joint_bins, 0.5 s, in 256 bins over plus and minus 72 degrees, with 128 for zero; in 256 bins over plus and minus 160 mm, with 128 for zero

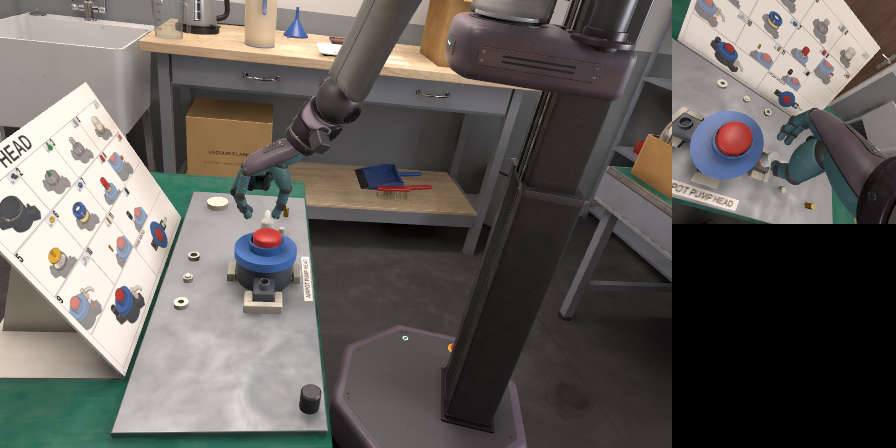R joints -67 78 -28 109 5 -30 50, 421 251 99, 0 0 -100, 98 22 0, 33, tips 15 23 124, 24 71 126, 7 71 125, -10 40 66, -21 40 59. Torso joints 882. Camera 199 975 512, 11 -87 -49, -97 -19 12

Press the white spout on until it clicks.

129 132 129 123 129 128 128 86 128 128 128 128 128 128 128 128 128 128 128 128 128 127 128 128
